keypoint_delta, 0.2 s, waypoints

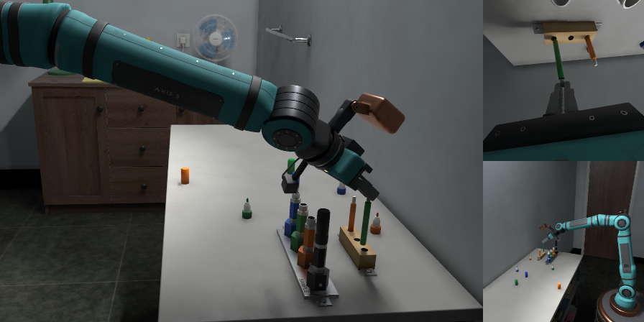R 240 329 825, 70 65 29, -38 0 92, 5. Camera 478, 1 32 95, 100 -3 0

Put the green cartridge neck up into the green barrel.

R420426528500500505503500496
